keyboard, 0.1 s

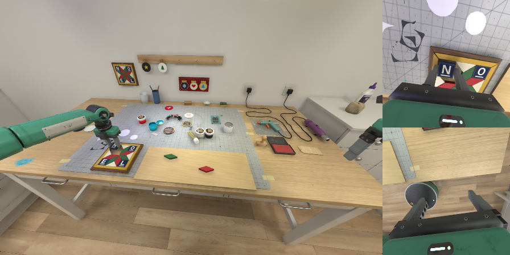R 536 300 249, 0 100 0, 100 0 -3, 110. L -438 519 515, 0 100 0, 99 0 -10, 41. Base. Camera 562, 0 61 79, 100 0 0

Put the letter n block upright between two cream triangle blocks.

L> f2 x5
